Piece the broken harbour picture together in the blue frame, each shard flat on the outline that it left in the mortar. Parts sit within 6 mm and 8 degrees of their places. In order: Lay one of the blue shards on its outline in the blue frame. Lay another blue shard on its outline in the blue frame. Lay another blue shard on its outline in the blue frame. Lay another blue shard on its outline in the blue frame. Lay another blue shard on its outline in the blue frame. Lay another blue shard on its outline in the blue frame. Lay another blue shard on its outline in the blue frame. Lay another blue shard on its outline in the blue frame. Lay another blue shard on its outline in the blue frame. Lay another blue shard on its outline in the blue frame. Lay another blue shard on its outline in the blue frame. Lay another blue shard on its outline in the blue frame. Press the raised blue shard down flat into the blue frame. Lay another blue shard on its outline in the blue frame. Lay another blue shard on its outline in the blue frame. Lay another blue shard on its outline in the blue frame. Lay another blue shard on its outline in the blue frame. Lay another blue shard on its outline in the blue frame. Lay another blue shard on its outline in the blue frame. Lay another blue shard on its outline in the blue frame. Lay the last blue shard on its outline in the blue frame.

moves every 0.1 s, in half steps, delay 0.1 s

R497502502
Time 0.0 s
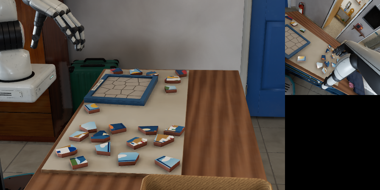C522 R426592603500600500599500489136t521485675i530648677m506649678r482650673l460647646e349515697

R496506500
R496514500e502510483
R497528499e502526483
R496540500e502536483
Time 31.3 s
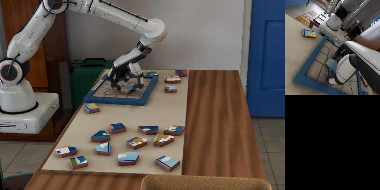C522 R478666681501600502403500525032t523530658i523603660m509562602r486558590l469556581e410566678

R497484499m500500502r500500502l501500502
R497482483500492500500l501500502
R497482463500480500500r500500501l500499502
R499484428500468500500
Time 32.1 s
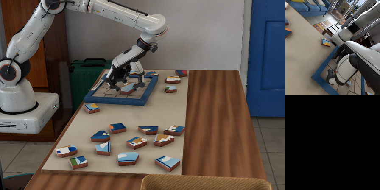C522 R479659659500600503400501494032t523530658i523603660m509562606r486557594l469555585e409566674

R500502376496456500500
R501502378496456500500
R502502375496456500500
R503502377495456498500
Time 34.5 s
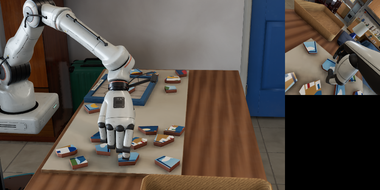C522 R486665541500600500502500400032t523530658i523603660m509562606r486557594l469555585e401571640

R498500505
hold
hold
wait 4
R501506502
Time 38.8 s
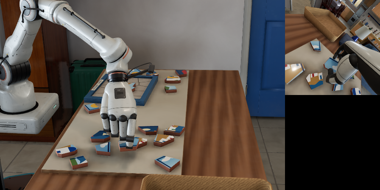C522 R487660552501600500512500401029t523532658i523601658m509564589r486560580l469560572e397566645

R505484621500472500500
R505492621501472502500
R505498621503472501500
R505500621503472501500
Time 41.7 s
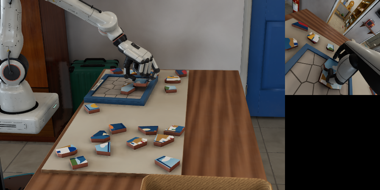C522 R494660692500600500597500474029t523532658i523601658m509564589r486560580l469560572e366549680

hold
hold
Rt501515495i502487496r500501499
hold
hold
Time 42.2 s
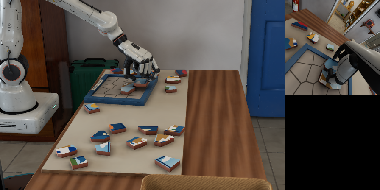C522 R494660692500600500597500474029t523532657i523601658m509564589r486560580l469560572e366549680

hold
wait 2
R497502502
R494502506503498501500
R493506504
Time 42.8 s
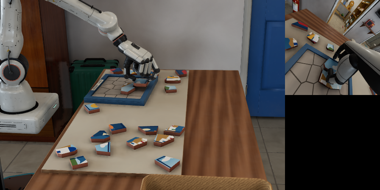C522 R494661692500600500597500474029t523532657i523601658m509564589r486561579l469560572e366549680

R494508501
R496512500
R496512500
R495510498
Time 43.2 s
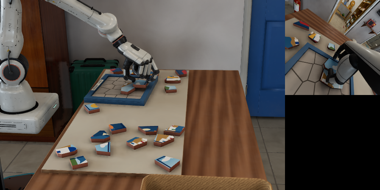C522 R493662693499600501597501475029t523532657i523601658m509564589r486561579l469560572e366549680

R496508497
R496508497
R497506499
R497504499
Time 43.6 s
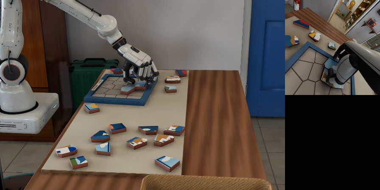C522 R493664693499600501597501475029t523532657i523602658m509564589r486561579l469560572e367549680

hold
hold
hold
Rt500509497i501492498
Rt500502500i500499500
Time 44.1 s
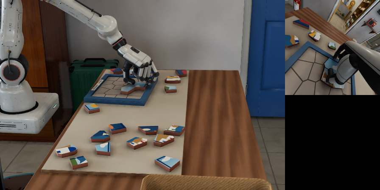C522 R493665693499600501597501475029t523532657i523602658m509564589r486561579l469560572e367549681

R497498499t500499502i500501502
R497496499t497498503i499501503
R497492499t499498503m500500502r500499501l500499501
R496488500t500498501i500501501m500499508r500499505l501498505
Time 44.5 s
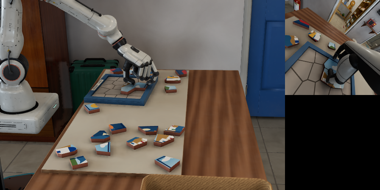C522 R493664693499600501597501475031t522531660i522603661m509564589r486561579l469560572e367549680

R497484506500498500500t500499500m500499508r500498505l500498504
R495484524500492500500t500499500i500501500m500500509r500498509l501498508
R493486545500486500500m500499508l500499505
R489488575500482500500m500499507r500500505l500500504
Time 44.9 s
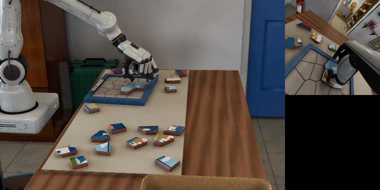C522 R493660696499600501598501479033t522529660i522604661m509563600r486558588l469557579e365549680

R487492596500478500500r500500503l501500502
R487494604500476500500r500500503l501500502
R487498604502476499500r500500503l501500502
R487500604502476499500r500500502l500499502
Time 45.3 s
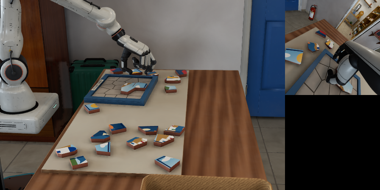C522 R490658716500600500600500495032t522529661i522604661m509562605r486558592l469556583e365549682

R487504604502476499500
R488508605503476501500
R486514599503476501500l501500501
R488522589502476499500
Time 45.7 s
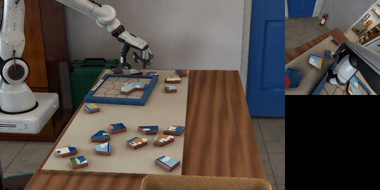C522 R488659739500600499599500513032t522529661i522604661m509562605r486557594l469555584e369550685

R489526570502480499500
R492524548503484501500
R494518526503490501500
R497510511
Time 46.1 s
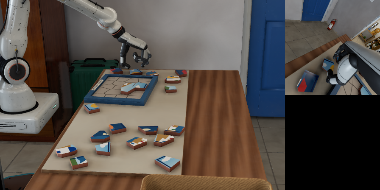C522 R486664753500600499596501527032t522529661i522604661m509562605r486558594l470556585e374551690

hold
hold
hold
hold
